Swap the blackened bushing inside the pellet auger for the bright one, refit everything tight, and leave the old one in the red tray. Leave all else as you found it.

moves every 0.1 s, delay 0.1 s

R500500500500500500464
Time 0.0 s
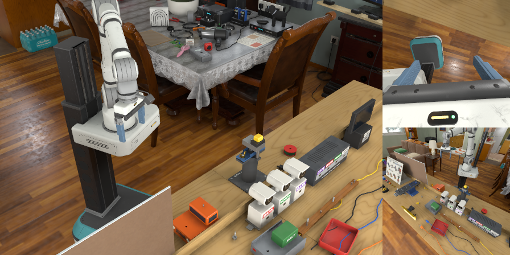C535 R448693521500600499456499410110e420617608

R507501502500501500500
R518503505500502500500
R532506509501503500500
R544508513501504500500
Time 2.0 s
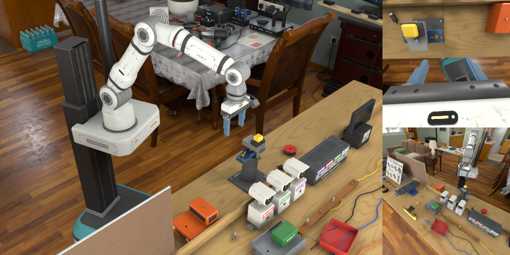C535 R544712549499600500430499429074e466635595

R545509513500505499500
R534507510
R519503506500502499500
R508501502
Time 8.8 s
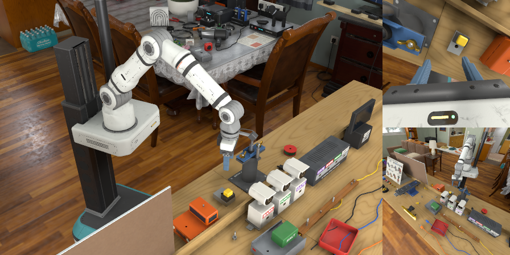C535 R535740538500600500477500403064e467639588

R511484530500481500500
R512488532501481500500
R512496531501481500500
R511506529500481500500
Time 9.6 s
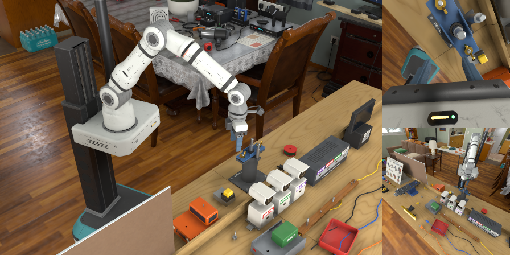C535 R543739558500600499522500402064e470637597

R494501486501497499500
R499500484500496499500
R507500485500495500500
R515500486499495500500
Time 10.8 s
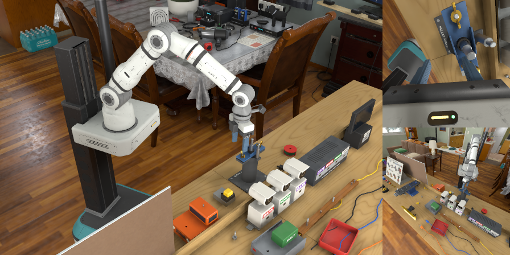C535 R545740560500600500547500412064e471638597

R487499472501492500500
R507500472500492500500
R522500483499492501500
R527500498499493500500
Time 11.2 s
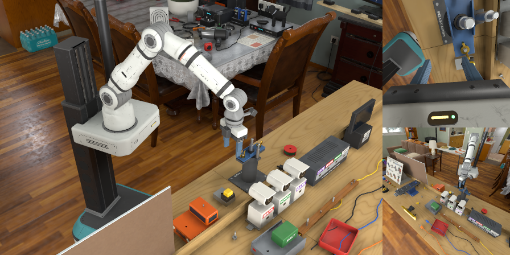C535 R541739550500600500559500419063e471640592

R521500515500493500500
R509500528500493500500
R493500526500494500500
R477499516
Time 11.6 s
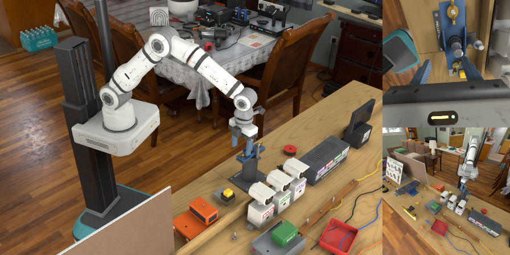C535 R548740556500600500567500425064e473640596

R470499500
R473499484
R487499474
R505499471
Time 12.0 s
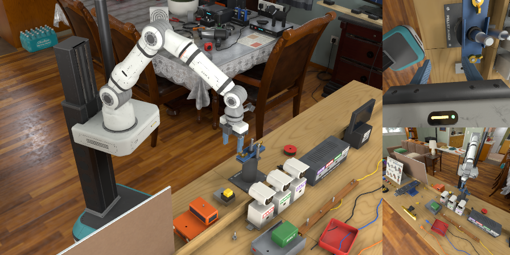C535 R537739555500600500568500427063e467636595

R520500481
R528501496
R525500514
R516499528
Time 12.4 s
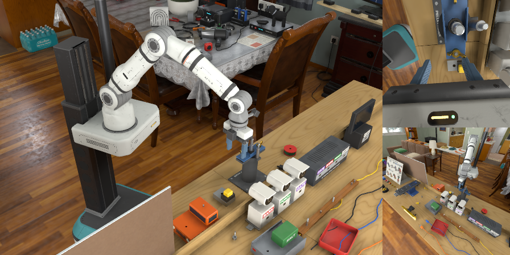C535 R545739549500600500568500426064e473642592

R499499528
R480499519
R471499505
R471499489
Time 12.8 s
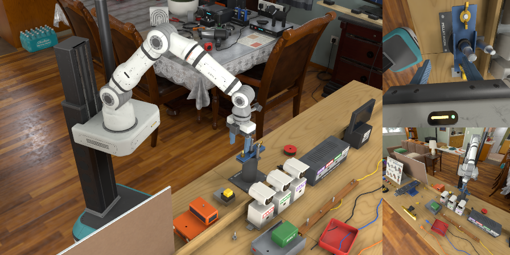C535 R543739559500600500568500426064e469637597

R484500476
R500500470
R516500478
R526500493
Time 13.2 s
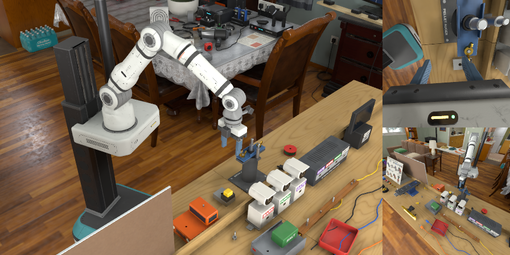C535 R539739549500600500568500426064e470639592

R525500509
R517500518
R506500518
R499499515
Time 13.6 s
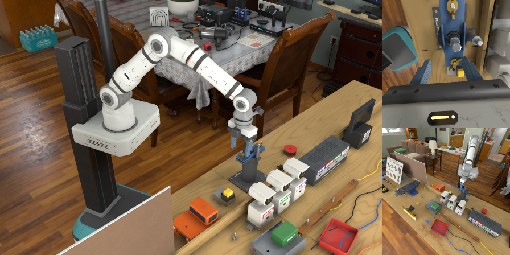C535 R548739553500600500568500426064e474641594

R499500500
R503501477
R505505468
R503509481
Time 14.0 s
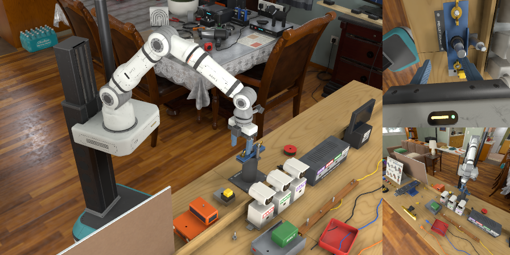C535 R548739549500600500568500426064e475644591

R501508496
R500503501
hold
hold
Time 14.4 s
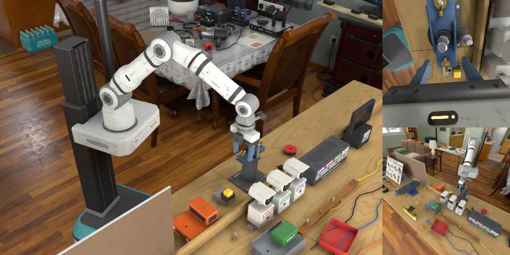C535 R549742547500600500568500426064e476645590

hold
R500500500500500500460
R500500500500500500460
R500499500500500500460
R500499500500500500460
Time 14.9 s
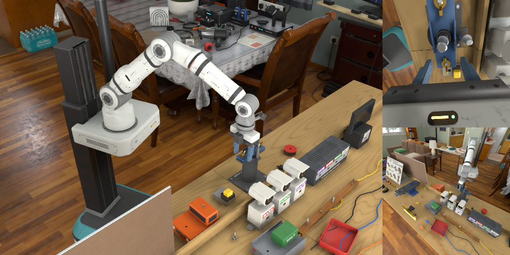C535 R549742547500600500568500426049e476645590

R500500500500500500460
R499500500500500500465
hold
hold
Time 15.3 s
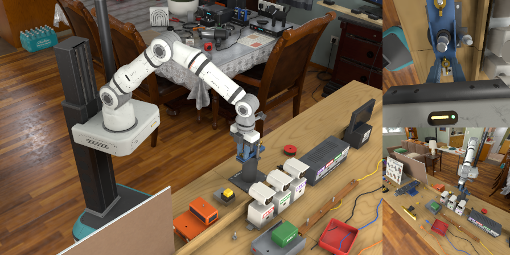C535 R549742547500600500568500426017e476645590

R500500500
hold
R500494500
R500484500500501500500
R489480502500505500500
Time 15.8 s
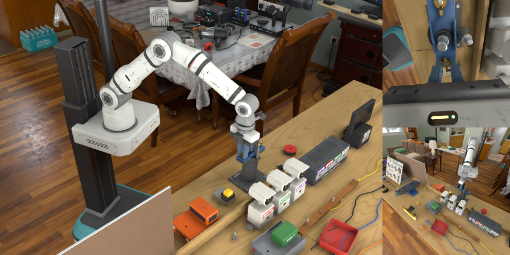C535 R549741547500600500568500426016e475644590

R471485506500510500500
R458501509500513500500
R456521509500514500500
R463539508500515500500
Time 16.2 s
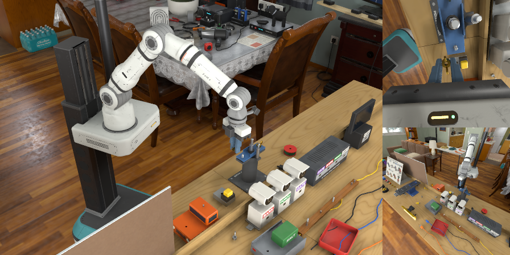C535 R536738549500600500556500417016e466636593

R471549506500516501500
R479554504500515501500
R486556503500515500500
R492555502500514500500
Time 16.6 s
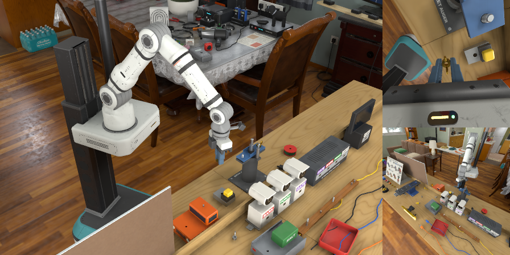C535 R525759551500600500536500407016e469639589

R496550501500512500500
R498540501500508500500
R499525500
R499512500
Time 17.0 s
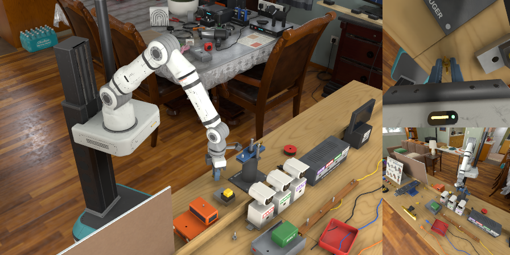C535 R523778552500600500522500402016e476648584

R500504500
hold
R500501500500500500500
hold
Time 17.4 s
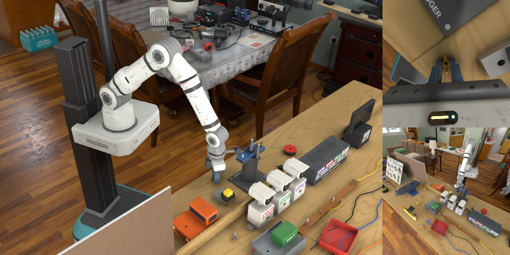C535 R523780552500600500521500402016e476648584

hold
R500501500500500500530
hold
hold
hold
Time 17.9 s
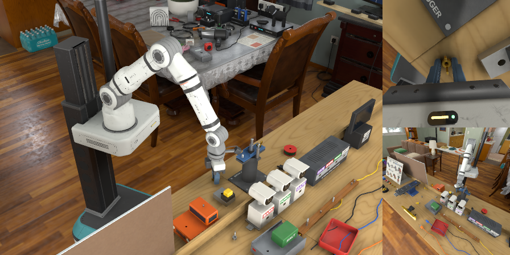C535 R523780552500600500521500402031e476648584

hold
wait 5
R500500499
hold
R500494499
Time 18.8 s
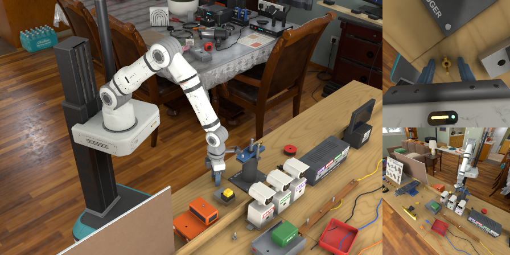C535 R523780552500600500521500402046e476648584

R500484500
R502469501500497500500
R506456504500492500500
R512449507500489500500
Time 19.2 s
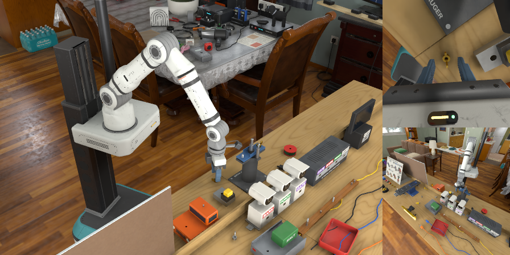C535 R524768552500600500526500404046e471642588

R518449510500488500500
R523452512500488501500
R527455514500488501500
R531458517501488500500
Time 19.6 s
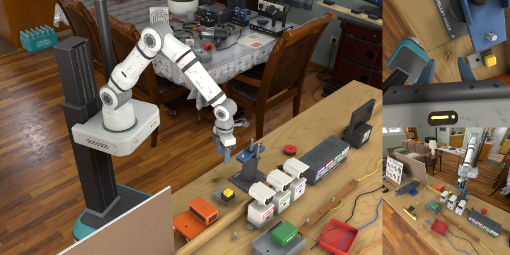C535 R533748557500600499543500410046e468636596

R534461519501488500500
R537466520500488500500
R540472522500488500500
R538487521500488500500
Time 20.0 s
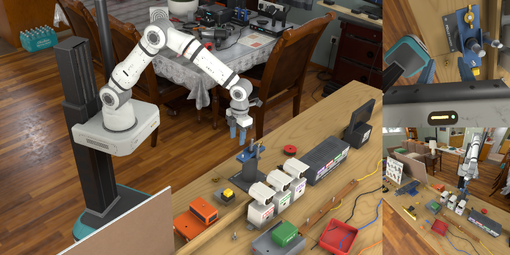C535 R549733566500600500558500419046e471637601

R532507518500489499500
R522520512500492499500
R510521505
R501515498501499500500
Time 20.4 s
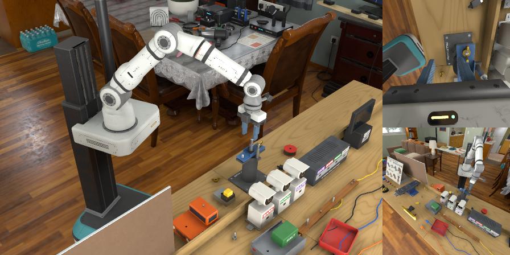C535 R559738571500600499567500426046e479643602

R495507492
R495501487
R499499484
R507500484
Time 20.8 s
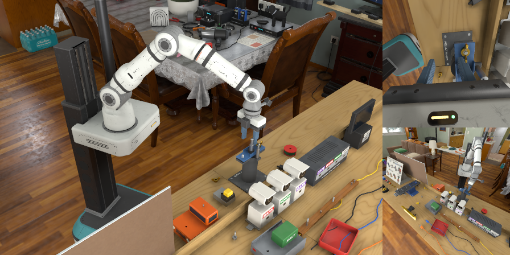C535 R558740567500600501567500426046e479644599

R516501487
R522501494
R525500507
R519499521
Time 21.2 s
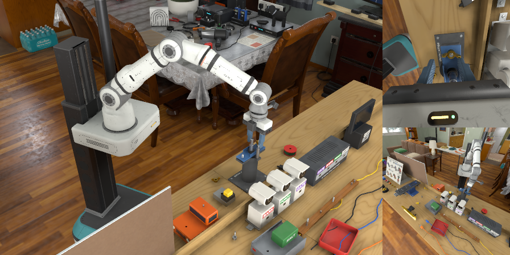C535 R565740565500600501567501426046e485650597

R506499530
R489499526
R475499513
R471499496500500500500
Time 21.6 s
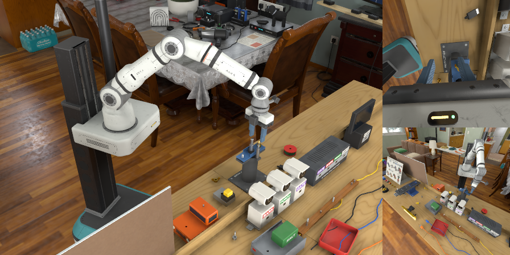C535 R563740574500600500567500426047e482645602

R476499480
R490499473
R510500473
R524500485
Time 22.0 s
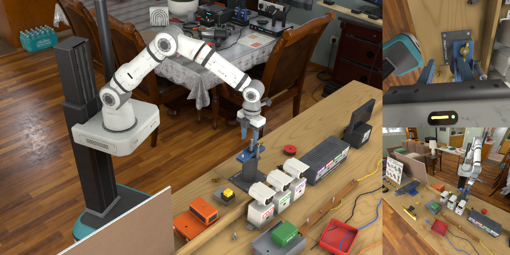C535 R559739565500600500568500426046e480645598

R528500501
R522500517
R511500529
R495500528
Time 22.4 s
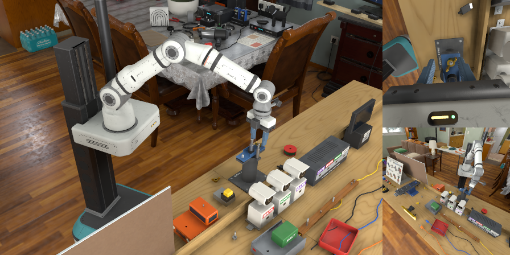C535 R568740570500600500567500426046e485650600

R478499517
R470498500
R473498484
R487499474
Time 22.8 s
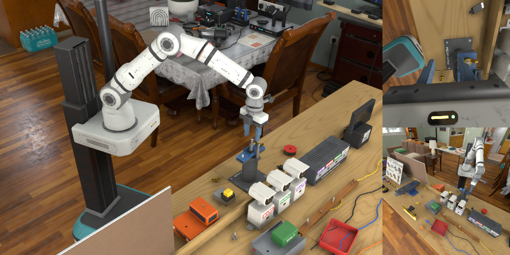C535 R558739571500600500568500426046e479643601

R505500471
R520500481
R528500497
R525500514
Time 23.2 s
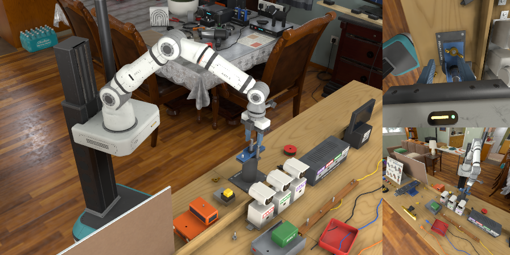C535 R564739564500600500567500426046e483649597

R516500528
R499500528
R480499520
R471499505
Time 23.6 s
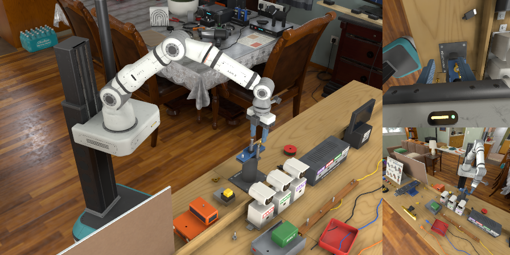C535 R565739573500600500567500426047e483646602

R471499489
R484499476
R500500470
R516500478
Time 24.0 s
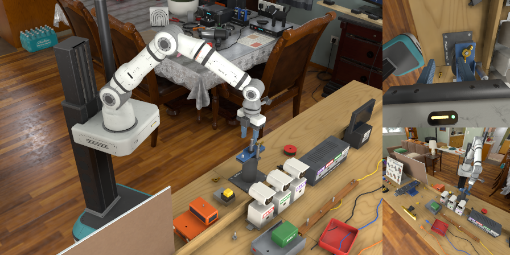C535 R558739566500600500567500426046e479644599

R525500494
R524500509
R517500518
R507500518
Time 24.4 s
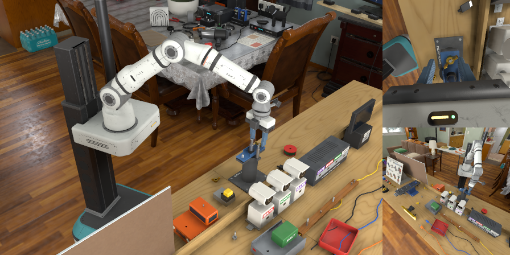C535 R567739567500600500567500426046e485650599

R500499515
R497500501
R498501481
R500504474
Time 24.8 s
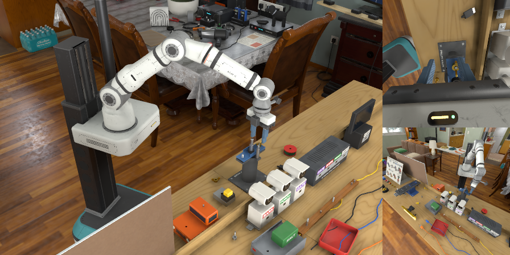C535 R567739568500600500567500426046e485650599

R500508484
R500508497
hold
hold
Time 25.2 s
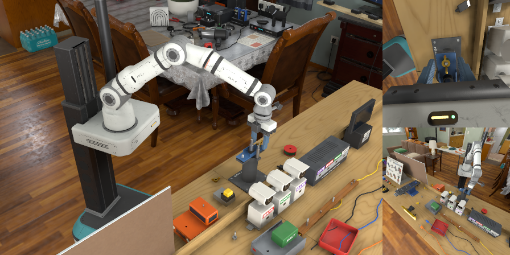C535 R567742564500600500567500426046e486652597

hold
R500500500500500500460
R500500500500500500460
R500500500500500500460
hold
R499500500500500500463
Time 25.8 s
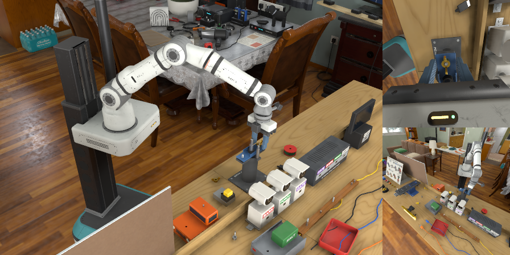C535 R567742564500600500567500426032e486652597

hold
hold
hold
R500498500
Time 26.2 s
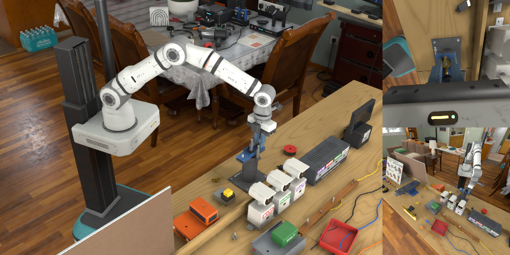C535 R567742564500600500567500426016e486652597

R500491500
R501483502500501500500
R507481510500505500500
R515487519500509500500
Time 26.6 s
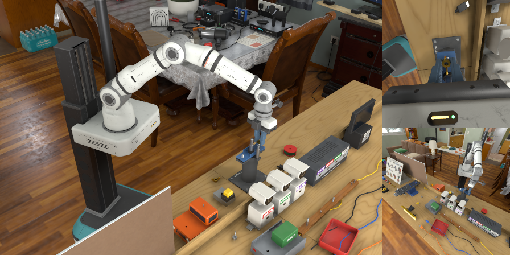C535 R568737565500600500565500424016e486651598

R521507526500512500500
R522525529500513500500
R521537529500513500500
R520540527500513500500
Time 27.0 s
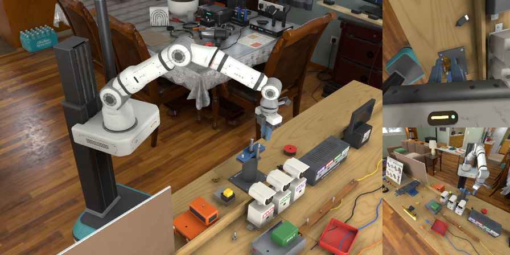C535 R577745577499600500550500414016e493657602

R519542525500513499500
R518543522500513499500
R515545520500513500500
R513546518500513500500
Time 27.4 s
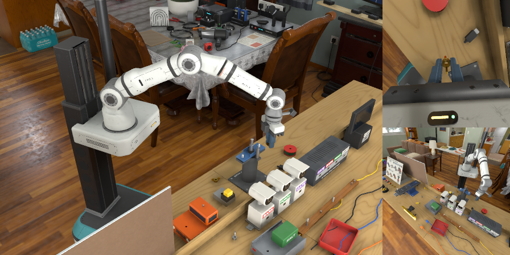C535 R585763586500600500533500406016e501669606

R509543512500511500500
R505536506500507499500
R501525502500503499500
R499514501
